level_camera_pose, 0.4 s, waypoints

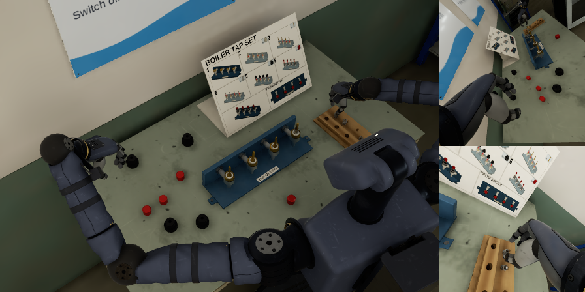R 421 1258 1079, 0 100 0, -37 0 93, 14, tips 15 26 125, 15 67 125, 6 43 74, -10 41 66, -22 39 60. L -287 1045 675, 0 100 0, -62 0 -78, 35, tips 15 -22 124, 24 -72 125, 6 -72 126, -10 -40 66, -21 -39 59. Base. Camera 2139, 0 81 58, 100 0 0
R605815520500600500463500593014t500500500i500500500m500500500r500500500l500500500 L428761419500600500438500422035t500500500i500500500m500500500r500500500l500500500 B500500500

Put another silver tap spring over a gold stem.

R610822523500600500465500594014m500499499r500501499 Lr500500499
